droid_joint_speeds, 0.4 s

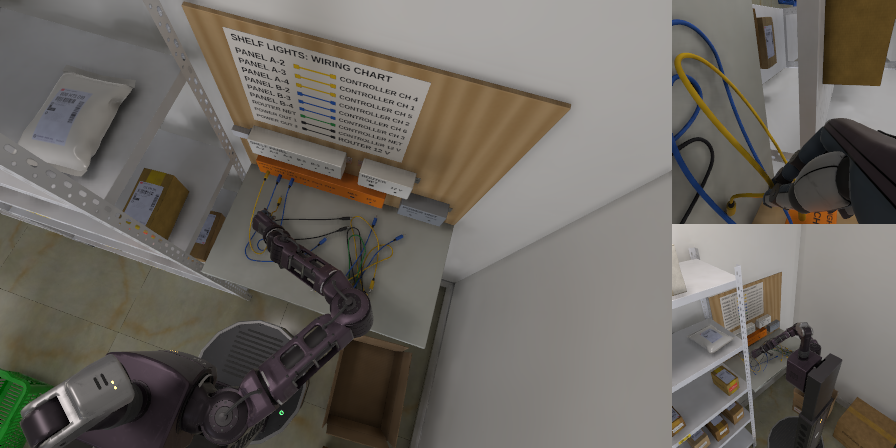R joints 86 38 -111 106 29 -23 2, 549 -11 942, 71 3 -70, -5 100 0, 0, tips 13 34 106, 15 44 106, 5 37 57, -8 35 51, -18 34 46. Torso joints 695. Base. Camera 250 -314 1977, 31 10 -94, 31 -95 1

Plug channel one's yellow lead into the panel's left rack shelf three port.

[0.00, 0.00, 0.00, 0.00, 0.00, 0.00, 0.00, 1.00, 0.000, 0.000, 0.000, 0.000, 0.000, 0.000, 0.000, 0.000, 0.000, 0.000, 0.000, 0.000, 0.000, 0.000, 0.000, 0.000, 0.000, 0.000, 0.000]
